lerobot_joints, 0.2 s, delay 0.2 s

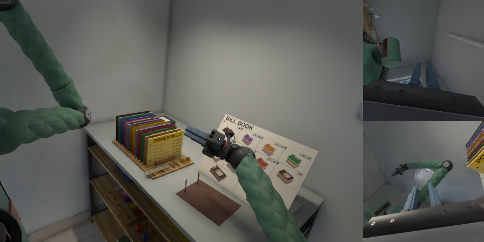R joints 61 34 -63 101 -12 57 -29, 686 59 283, -45 85 27, 41 47 -79, 25. L joints 68 36 31 134 -41 61 107, 221 357 717, -23 -92 32, -15 36 92, 14. Torso joints 569. Base. Camera 139 -436 605, 67 65 -36, 72 -68 10
{"right_j1.pos": 61.2, "right_j2.pos": 34.1, "right_j3.pos": -62.6, "right_j4.pos": 101.1, "right_j5.pos": -11.9, "right_j6.pos": 57.3, "right_j7.pos": -29.3, "right_grip.pos": 23, "left_j1.pos": 67.9, "left_j2.pos": 35.6, "left_j3.pos": 30.7, "left_j4.pos": 134.0, "left_j5.pos": -41.5, "left_j6.pos": 61.1, "left_j7.pos": 107.0, "left_grip.pos": 13, "t1.pos": 568.8, "forward.pos": 0.0, "left.pos": 0.0, "turn_left.pos": 0.0}

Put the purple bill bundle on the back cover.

{"right_j1.pos": 61.2, "right_j2.pos": 34.1, "right_j3.pos": -62.6, "right_j4.pos": 101.1, "right_j5.pos": -11.9, "right_j6.pos": 57.4, "right_j7.pos": -29.3, "right_grip.pos": 23, "left_j1.pos": 66.9, "left_j2.pos": 41.6, "left_j3.pos": 19.8, "left_j4.pos": 132.0, "left_j5.pos": -48.7, "left_j6.pos": 68.1, "left_j7.pos": 104.6, "left_grip.pos": 13, "t1.pos": 569.0, "forward.pos": 0.0, "left.pos": -0.2, "turn_left.pos": 0.0}
